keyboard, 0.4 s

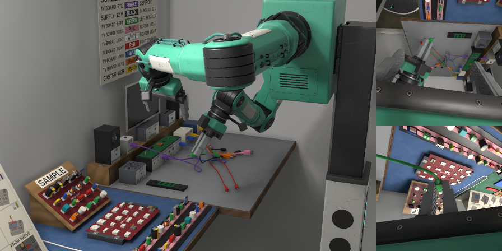R 34 584 1657, -50 85 -15, 30 1 -95, 11. L -56 414 1521, 16 86 48, -88 -9 46, 110. Base. Camera 803, 0 29 96, 100 -1 0

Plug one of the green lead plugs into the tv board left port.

R> a1 f1 s2 x11
